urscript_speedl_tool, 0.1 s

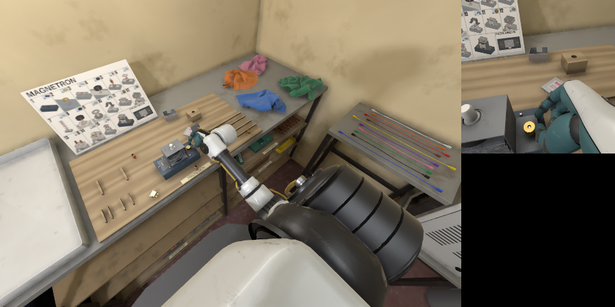R -180 605 492, -62 77 -15, -25 -1 97, 0, tips 8 45 117, 15 69 125, 7 43 67, -10 41 60, -22 40 55. Base. Head -41 53. Camera 676, 0 80 60, 100 0 0

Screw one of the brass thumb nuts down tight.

speedl(in_tool([0.000, 0.000, 0.000, 0.00, 0.00, 0.00]), a=5)
rq_move(172)
set_thumb([0.028, -0.047, -0.002])
set_index([0.000, 0.000, 0.000])
set_middle([0.000, 0.000, 0.000])
set_ring([0.000, 0.000, 0.000])
set_little([0.000, 0.002, 0.009])
set_base([0.000, 0.000, 0.00])
set_head([0.00, 0.00])
